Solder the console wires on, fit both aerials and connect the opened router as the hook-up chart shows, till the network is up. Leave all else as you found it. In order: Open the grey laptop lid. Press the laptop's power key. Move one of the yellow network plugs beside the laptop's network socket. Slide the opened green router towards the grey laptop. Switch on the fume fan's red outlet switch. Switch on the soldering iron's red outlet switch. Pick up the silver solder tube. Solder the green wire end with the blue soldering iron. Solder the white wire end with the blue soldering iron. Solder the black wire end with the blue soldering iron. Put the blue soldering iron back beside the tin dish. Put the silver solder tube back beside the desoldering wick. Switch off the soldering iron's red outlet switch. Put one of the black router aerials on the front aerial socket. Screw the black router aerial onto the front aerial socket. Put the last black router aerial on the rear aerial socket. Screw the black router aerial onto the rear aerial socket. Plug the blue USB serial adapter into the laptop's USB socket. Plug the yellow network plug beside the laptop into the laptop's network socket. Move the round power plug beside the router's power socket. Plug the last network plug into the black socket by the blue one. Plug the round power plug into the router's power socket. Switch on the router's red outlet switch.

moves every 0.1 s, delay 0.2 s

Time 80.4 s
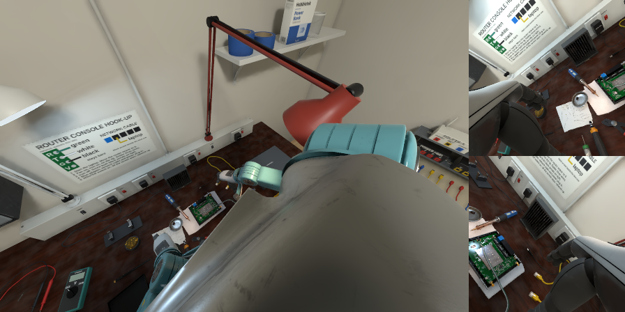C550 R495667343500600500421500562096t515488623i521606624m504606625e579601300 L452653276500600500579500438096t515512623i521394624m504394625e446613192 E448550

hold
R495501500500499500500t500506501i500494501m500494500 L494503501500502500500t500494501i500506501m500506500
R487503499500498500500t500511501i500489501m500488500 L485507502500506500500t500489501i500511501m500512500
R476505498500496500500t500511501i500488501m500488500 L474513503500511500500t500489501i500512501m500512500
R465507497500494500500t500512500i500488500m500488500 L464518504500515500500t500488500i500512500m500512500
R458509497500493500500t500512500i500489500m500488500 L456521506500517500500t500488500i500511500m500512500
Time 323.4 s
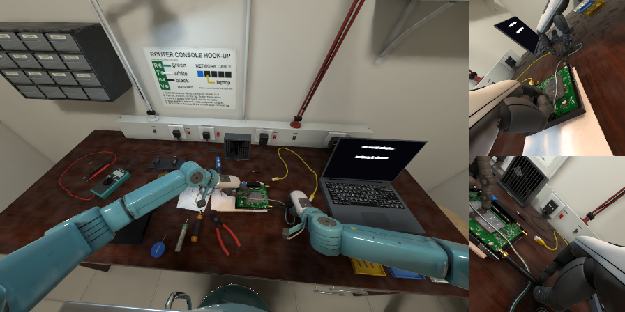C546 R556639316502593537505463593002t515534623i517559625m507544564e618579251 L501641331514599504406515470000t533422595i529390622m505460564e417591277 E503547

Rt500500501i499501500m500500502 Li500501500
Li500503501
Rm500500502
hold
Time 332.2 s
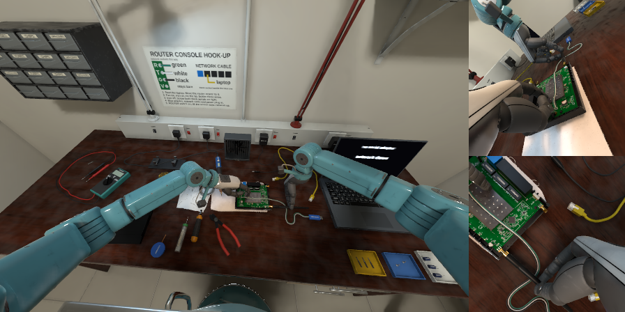C547 R556640318498576435504565576000t515538624i516557625m507545563e605571275 L501641330514599504406515470000t533422595i529390621m505460564e417591277 E503547

R499499492543500498500t500497499i500503499
R498499492541499499500
R499500493539499499500i500501500e511515465
R500501494539500498500t500498500m500499502e504519468 Li500502501
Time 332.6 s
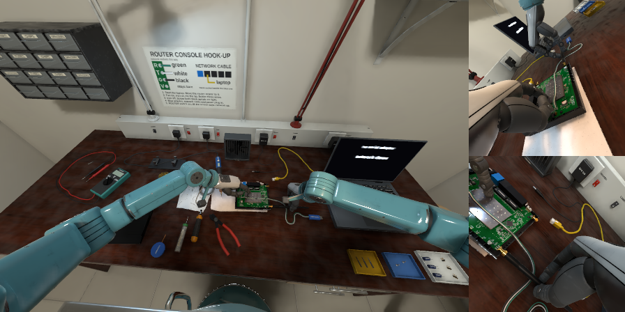C546 R556640317501599489505511599001t515535624i516559625m507545563e617574259 L501641330514599504406515470000t533422595i528391621m505460564e417591277 E503547

R499502494538500498500t500498501m500498504e498523469
R498502494528499499500m500499503e495518478
Ri499500500m499500507
Ri499501500
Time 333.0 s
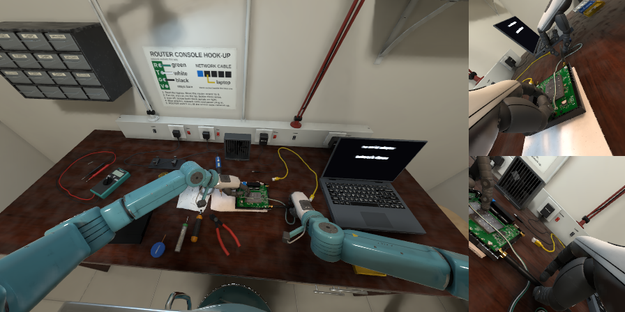C546 R556639316502591541504459591003t515533624i516560625m507543566e618581247 L501641330514599504406515470000t533422595i529390621m505460564e417590277 E503547

hold
Rm500500502
Rm500500502
Rm500500502
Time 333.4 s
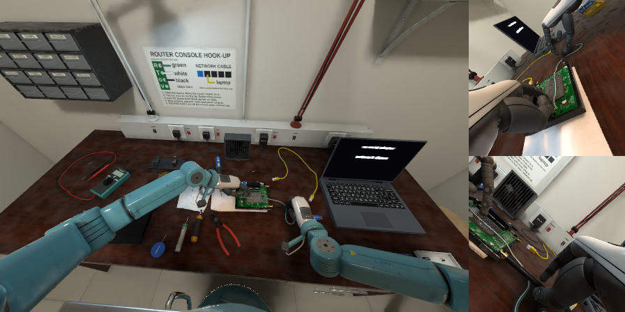C546 R556639316502588547504453588004t515533624i515561625m506544572e617582246 L501641330514599504406515470000t533422595i529390621m505460564e417591277 E503547

Rm500500502 Li500503501
hold
Rt500499500
hold
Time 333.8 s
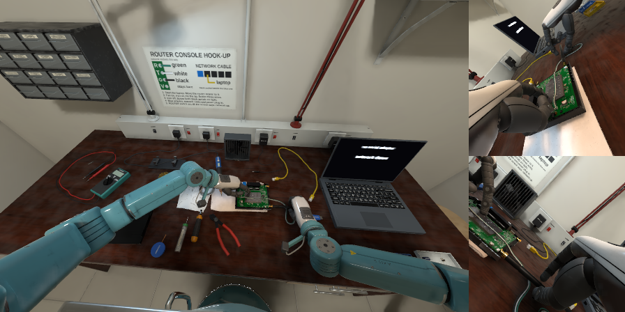C546 R556639316502588547504453588004t515533624i515561625m506544574e617582246 L501641331514599504406515470000t533422595i529390621m505460564e417591277 E503547

hold
hold
hold
Rt500502500i500498500
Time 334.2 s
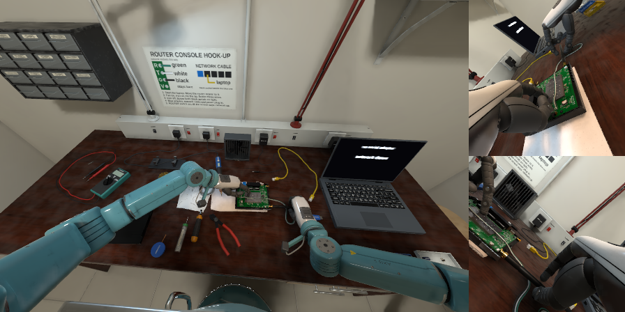C546 R556639316502588547504453588004t515533624i515561625m506543574e617582246 L501641331514599504406515470000t533422595i529390621m505460564e417591277 E503547

Rt500504500i501496500
Rt500505500
Rt500504500i501496500
Rt500504500i500496500
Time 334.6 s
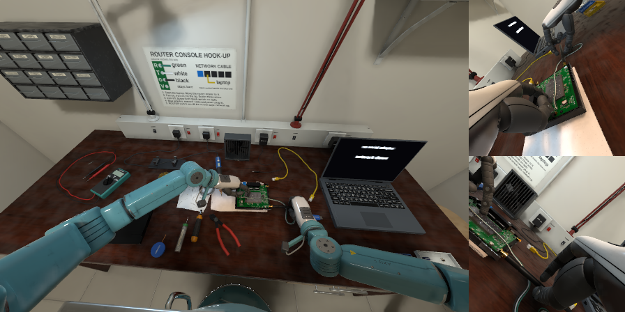C546 R556639316502588547504453588001t515535624i516559625m506543574e617582246 L501641331514599504406515470000t533422595i529390621m505460564e417591277 E503547

R501500500498500500500t500499500i500496500
R501500503486500500500t500505498i500496498
R501499507472500501500t501514495i502488495m500500497
R501499508464500502500t502523491i504481491 Li499503501
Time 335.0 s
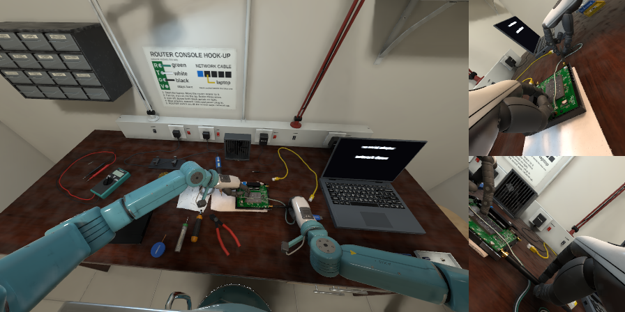C546 R556640316502590544504456590000t515536625i516556626m506543574e618580248 L501641331514599504406515470000t533422595i529390621m505460564e417591277 E503547

R501499507462500502500t502523490i504480490m500500497
R501500507460501501500i504480491m500500497
R501502508457501502500m500500497e479492538
R500503508456500502500m500500497
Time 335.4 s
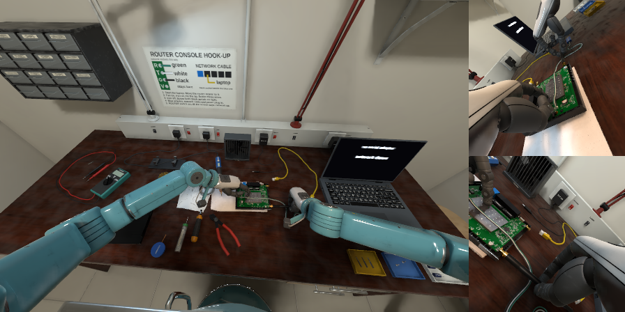C546 R556640318501600495505505600000t516539624i516555625m506544571e616573261 L501641330514599504406515470000t533422595i529390621m505460564e417591277 E503547

R500503507458500503500t502521491m500500497
R500502506461500502500
R499501504472500502500m500500497
R499500501487500501500
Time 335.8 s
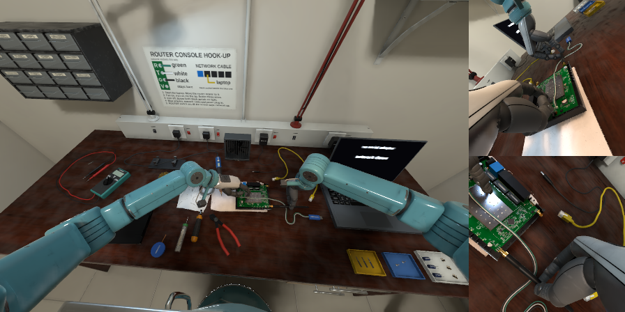C546 R556640319498579438504562578000t515539624i516555625m506544568e602572277 L501641331514599504406515470000t533422595i529390621m505460564e417591277 E503547

Ri504479490m500500497
hold
hold
Rm500501498
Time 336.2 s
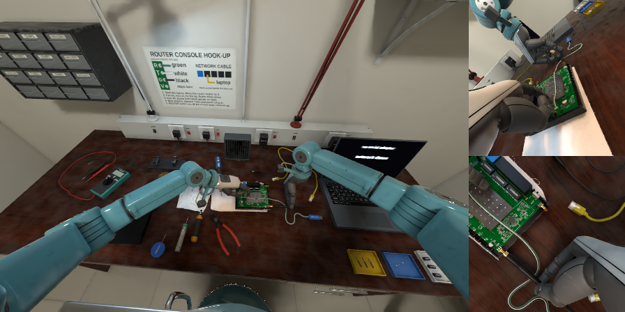C546 R556640318497566425503575566000t515539624i516555625m506544565e597572280 L501641330514599504406515470000t533422595i529390621m505460564e417591277 E503547

Rt501513496i502487495m500501499
Rt500502499i500498499m500500501
R500499499505500500500t500499500i500501500m500499501
R501498497519500499500t500499500i500501500 Li499502501
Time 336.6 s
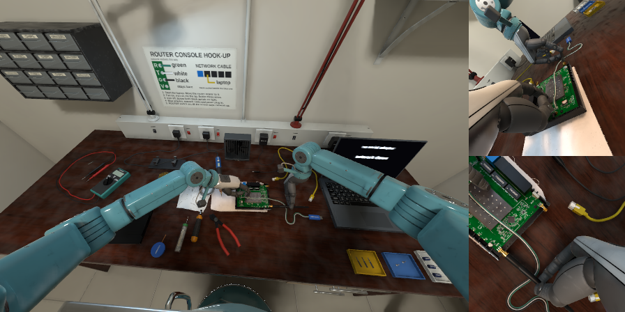C546 R556640318497566425503575566000t515539624i517556625m506545563e597572280 L501641330514599504406515470000t533422595i529390621m505460564e417591277 E503547

R501498495531500498500t500498500i500501500
R500498493539500498500t500498500i500502500
R500498492543500498500t500498500
R499498492543499499500
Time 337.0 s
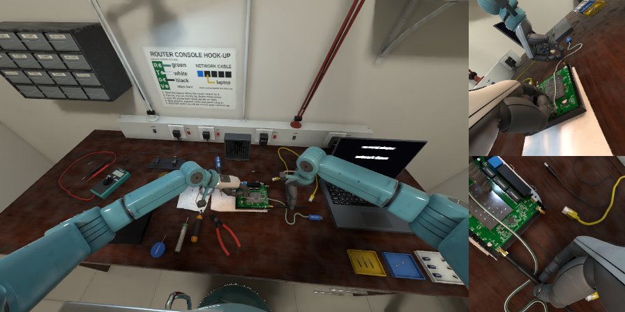C547 R557640318499586450505550586000t515537624i517558625m507544564e610572269 L501641330514599504406515470000t533422595i528390621m505460564e417591277 E503547

R498499492540499499500i500500499
R499500493538500499500t500498500i499500500m500498503e509516466
R499502493538500498500i499501500m500499507e503518468
R499502494536500498500m500500507
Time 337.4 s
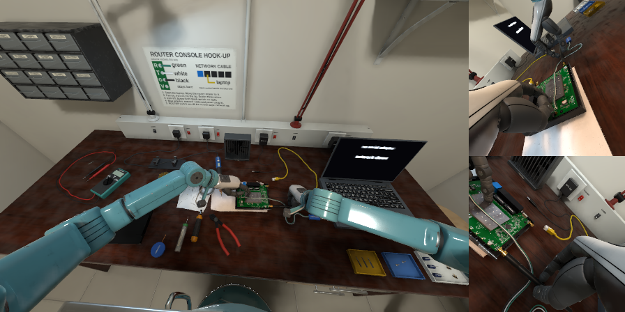C546 R556639317501600507505493600001t515535624i517559625m507544564e618577253 L501641331514599504406515470000t533422595i528390621m505460564e417591277 E503547

R499502495524499499500i500501500 Li500502501
Rt500499500m500500502
Rm500500502
R500501501m500500502
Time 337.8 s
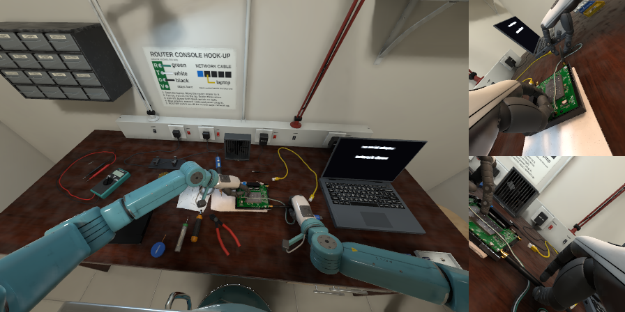C546 R556639316502588547503453588003t515533624i516561625m507543571e618582245 L501641331514599504406515470000t533422595i529390621m505460564e417591277 E503547

Rm500500502
Rm500501502
Li500503501
hold
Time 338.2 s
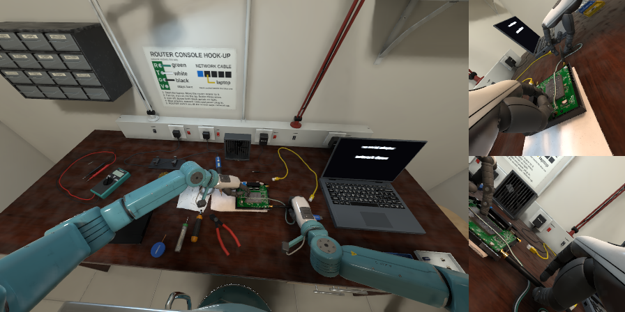C546 R556639317502588547503453588004t515533624i516561625m507543573e617583245 L501641331514599504406515470000t533422595i529390622m505460564e417591277 E503547

hold
hold
hold
hold
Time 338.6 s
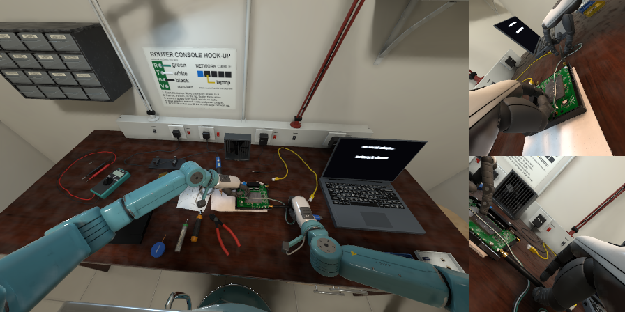C546 R556639317502588547503453588004t515533624i516561625m507544574e617583245 L501641331514599504406515470000t533422595i529391622m505460564e417591277 E503547

Rt500502500i500498500
Rt500504500i500496500 Li499502500
R501501500500499500500
Rt500503500i500496500
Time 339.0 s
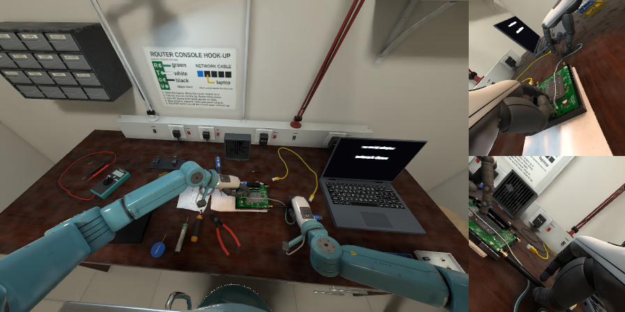C546 R556639317502588547503453588003t515533624i516560625m507544574e617583245 L501641331514599504406515470000t533422595i529391622m505460564e417591277 E503547

Rt500503500i501496500 Li499502501
R500500501498500500500t500503500 Li499503501
R501499504485501500500t500503499i501496499
R501499507472501501500t501512496i502488495m500500497 Li499502501
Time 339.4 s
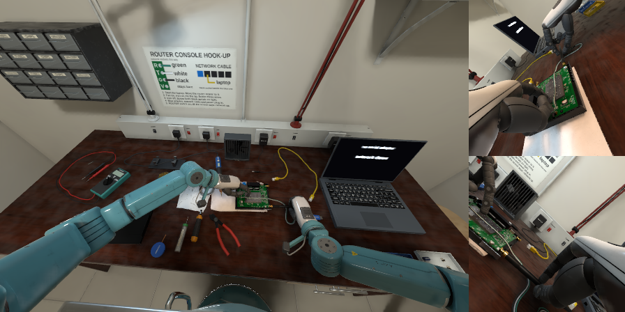C546 R556640316502588547503453588000t515536624i516556626m507544574e618582245 L501641330514599504406515470000t533422595i529390621m505460564e417591277 E503547

R500499507464500502500t502520492i503480491e501479533 Li499503501
R500500507462500502500t502522491i503480490m500500497e496480537
R500501507460500501500t502522491i503480491m500500497e487489535 Li500503501
R500502508457500501500i501480490m500500497e478494537 Li500503502
